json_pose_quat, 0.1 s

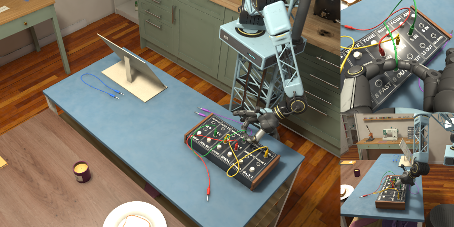R 470 453 109, 63 -36 -69, -50 -87 0, 0, tips 0 -14 157, 30 113 166, 0 8 158, -30 113 166. Base. Camera 1332 1197 1325, -38 -60 -70, -84 54 0
{"arm": {"position": [0.470, 0.453, 0.109], "rotation": [0.099, 0.889, -0.237, 0.380], "gripper": 0.000, "thumb": [0.000, -0.014, 0.157], "index": [0.030, 0.113, 0.166], "middle": [0.000, 0.008, 0.158], "ring": [-0.030, 0.113, 0.166]}, "base": [0.000, 0.000, 0.000]}

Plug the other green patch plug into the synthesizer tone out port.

{"arm": {"position": [0.469, 0.453, 0.108], "rotation": [0.099, 0.889, -0.236, 0.379], "thumb": [0.000, 0.001, 0.148], "index": [0.030, 0.106, 0.171], "middle": [0.000, -0.015, 0.143], "ring": [-0.030, 0.105, 0.171]}, "base": [0.000, 0.000, 0.001]}
